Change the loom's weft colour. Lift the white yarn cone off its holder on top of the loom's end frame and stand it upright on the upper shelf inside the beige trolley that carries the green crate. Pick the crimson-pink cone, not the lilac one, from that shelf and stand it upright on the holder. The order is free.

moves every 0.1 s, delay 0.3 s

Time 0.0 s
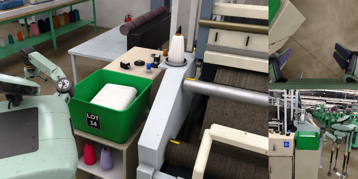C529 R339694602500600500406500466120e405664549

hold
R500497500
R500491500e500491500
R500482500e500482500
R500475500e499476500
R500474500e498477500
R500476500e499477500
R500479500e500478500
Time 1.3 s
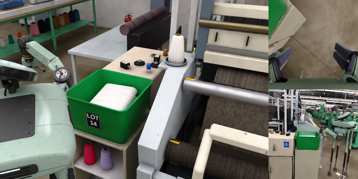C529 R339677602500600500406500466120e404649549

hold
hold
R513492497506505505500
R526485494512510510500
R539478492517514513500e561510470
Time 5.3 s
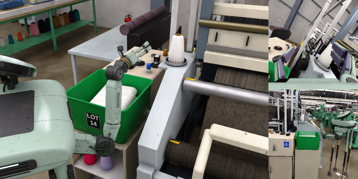C529 R511613567552482583570453446108e464709486

R524498497
R508499500501501502500
hold
hold
hold
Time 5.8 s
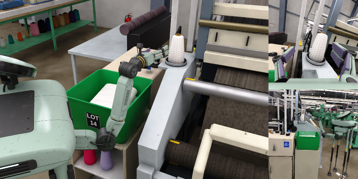C529 R530613562561488579575476438108e465702489

hold
hold
R499500501
hold
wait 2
R516500504502501505500
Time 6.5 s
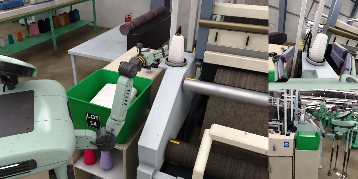C529 R530612562561488578575476438108e465702489

R532499508504502510500
R541499516504502512500
R542499521504501512500
R536501525504501510500
R530502526503502507500
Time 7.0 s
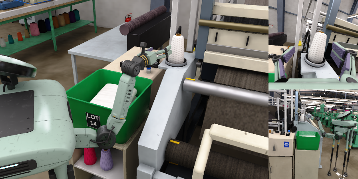C529 R536612565563490577575482437108e465698491

R524502525502502505500
R520501522502501503500
R517501518
R513502514501501501500
R507501508
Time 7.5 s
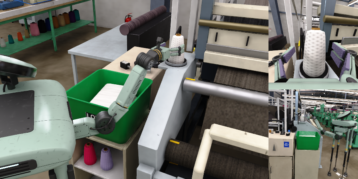C529 R554613577565497576576498435108e463683500

hold
hold
R500500500500500500460
R501500500500500500460
R500500500500500500460
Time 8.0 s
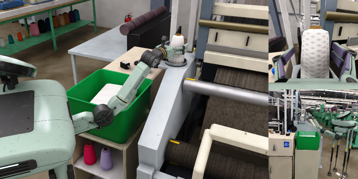C529 R559613583565497576576500435108e461677504

R500500500500500500460
R500500500500500500460
R500500500500500500466
hold
hold
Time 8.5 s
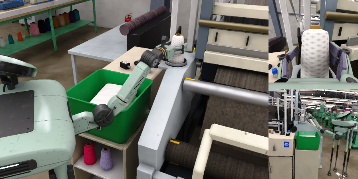C529 R559613583565497576576500434088e461677504

hold
hold
R500498500
R500493500
R500486500
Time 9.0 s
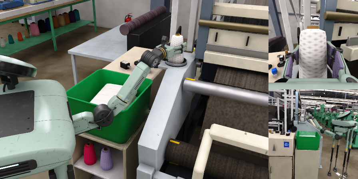C529 R559613583566497575576500434073e461677504

R499480500
R499480500
R499487500
hold
R500499499
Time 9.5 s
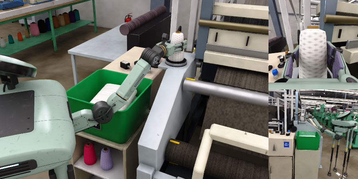C529 R559609583565497576576500435073e460671505

hold
hold
hold
hold
hold
R500498499
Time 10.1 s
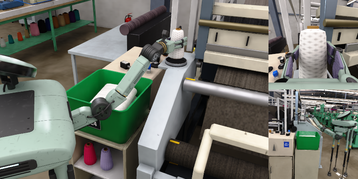C529 R559606583565497576576500434073e459668505

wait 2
R500500500
R495499497500498500500
R487498492499495501500
R478497486499491502500
R472497483499489503500
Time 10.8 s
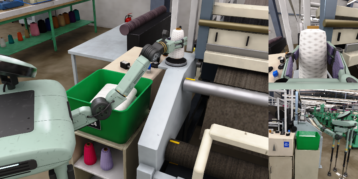C529 R559606583565497576576500435073e459667505

R467499480499487503500
R461500477499484503500e506517486
R456503475499482503500
R451507474499481503500
R448512474500481503500
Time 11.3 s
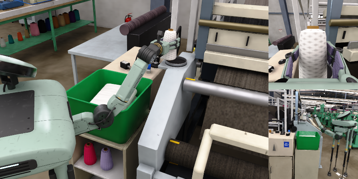C529 R546605575551501586586503449073e463674499

R449517475501481502500
R450521476502481502500
R451523477502482501500e499536497
R450525476502483501500e497537500
R451525479502484501500
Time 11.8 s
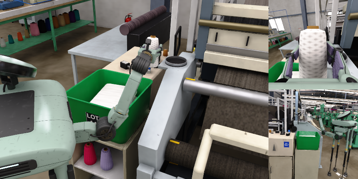C529 R520611561522501598597507478073e466688491

R451526478502484501500
R451527478503485501500
R452527477503486500500
R452527477503486500500
R452527475503486501500e488534502
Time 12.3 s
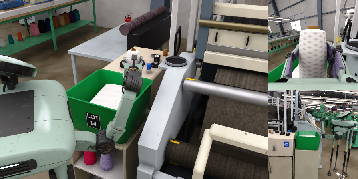C529 R495624549494497600599510506073e464708490

R454527475503487501500e486534502
R455527474503488500500e485533499
R455528474503489499500e483532498
R455532474503489499500
R456535477503489499500
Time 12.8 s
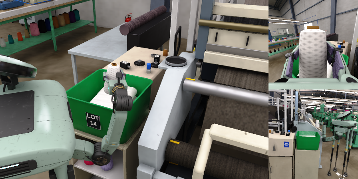C529 R471638536473490596595510528073e458727489

R458538481503489499500
R460540486504489499500
R461543491504490500500
R462546495504490500500
R463547499505491500500
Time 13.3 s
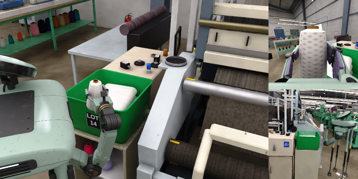C529 R448656524456486589589506545073e446746488

R465548503505492500500
R467549507504493501500
R469550510503494501500
R472550512503496501500
R474550513502497501500
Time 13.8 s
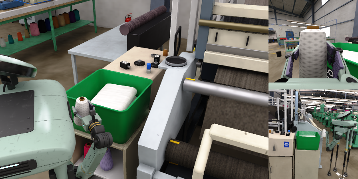C529 R429680523444478580582502557073e420768486

R475552513502499501500
R475551513501500501500
R476551512500503501500
R476551511500506502500
R478551510499510503500e432486472
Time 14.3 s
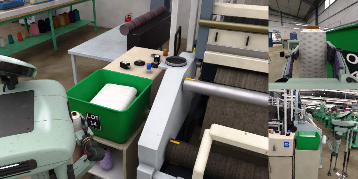C529 R415706529441472576579501561073e384780476

R479552509498514503500e429479475
R484549507497517502500e434474480
R489544506496519502500e441471486
R496538505495519502500e450472494
R501535504495519501500e457473500
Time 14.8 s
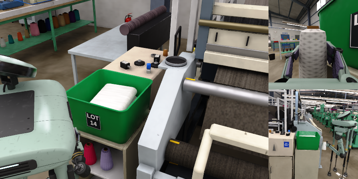C529 R403734534457470585588505547073e348774460

R507531502496519501500e465477505
R512529500496520501500e472480509
R518528499495520501500e477484512
R523526497495519501500e483488515
R528526494495519500500e489493517
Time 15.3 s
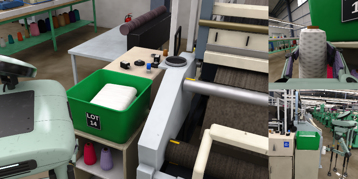C529 R403753536490476597599510513073e323760457

R533526491495520500500e492496519
R536524489495520500500e497501519
R541524487495520500500e502505520
R545524486495519500500e508509519
R550524485495519500500e515513518
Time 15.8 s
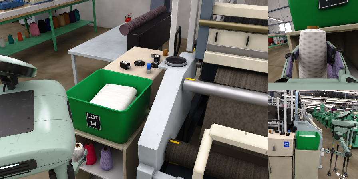C529 R417767534525484596597509477073e315755465

R550524487495516500500e519516515
R545522492496513500500e522517511
R534515497497509500500e518513507
R516507499
hold
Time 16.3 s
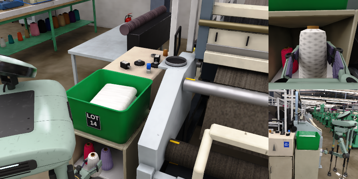C529 R441780527553492584585505447073e320760474

hold
R500498501
hold
hold
R500499501
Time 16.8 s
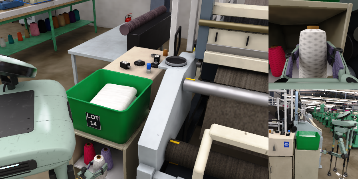C529 R447783527558494581582504442073e325764476

hold
hold
hold
R509504502500501500500
R517509505499503500500
R523512510498504499500
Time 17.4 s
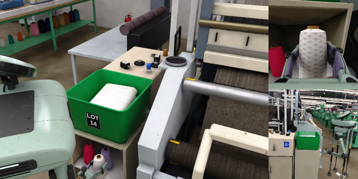C529 R447783527558493581582504442073e325764476

R524514514498503500500e519511505
R528516519498503500500e524513505
R530517523497502500500e527514504
R529516526e528514503
R528515526498501500500
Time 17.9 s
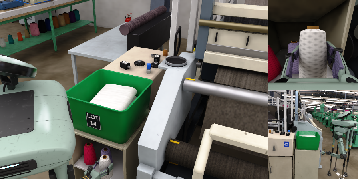C529 R457789532561495579579503439073e331768477

R523513524
R518510521
R512508516
R509507513
R505508509
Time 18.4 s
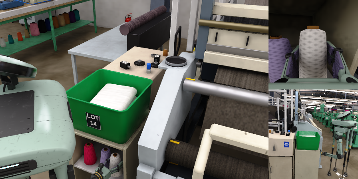C529 R471796545563496578578500437073e346775479

R502509504
R501509501
R501507500500500500518
R500504500
hold
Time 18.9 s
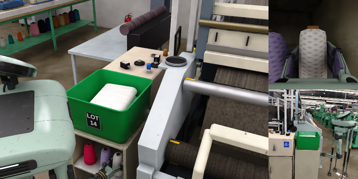C529 R474801550563497578578500437073e352777479

hold
hold
hold
hold
hold
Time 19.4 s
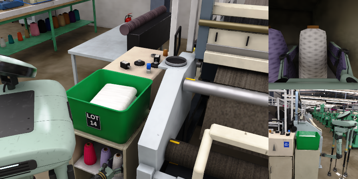C529 R475802550563497578578500437091e353777479

hold
hold
R500501499
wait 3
R494499492
R487498484e484495502
R481498479e479493502
R479498475e477492501
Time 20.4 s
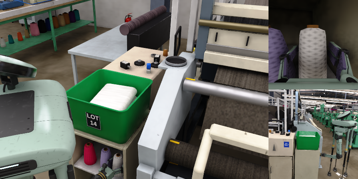C529 R474803550563497578578500437091e353777479

R475498473500499500500e476491499
R470497471501498500500e473489499
R463496475501497500500e471486499
R455496478501496499517e467483498
R449496484501493499500e468483495
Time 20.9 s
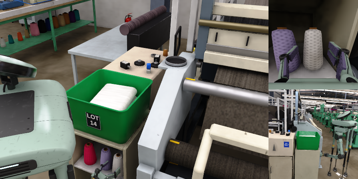C529 R464802537562497578578500438091e342773479

R447496490502490499500e472483492
R448496499501487499500e478485490
R448497508500486499500e481486488
R453499521500486499500e484489489
R459500533499488499500e489491492
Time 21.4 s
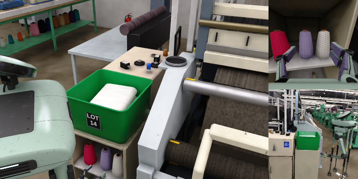C529 R439799528553495585585501447106e326765477

R468501543499489500500e495495495
R477502547499490501500e501500498
R488503545500492501500e508507499
R495503539500494500500e511509501
R499502523
